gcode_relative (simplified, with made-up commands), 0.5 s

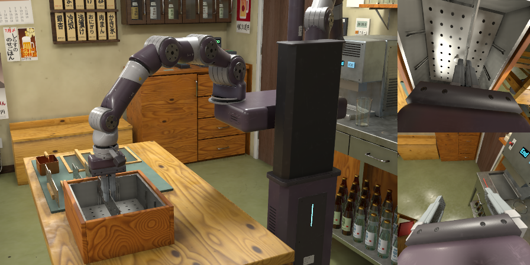R 370 -446 1181, 84 -22 -50, -11 -96 24, 94. L -123 671 936, 1 -1 -100, 3 100 -1, 6. Base. Camera -1310 958 1464, 87 -42 -28, -43 -90 0

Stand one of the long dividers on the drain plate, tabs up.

T2 G91 G1 X-0.2 Y-0.4 Z-30.7 A0.0 B-0.1 C-0.1 S0.1
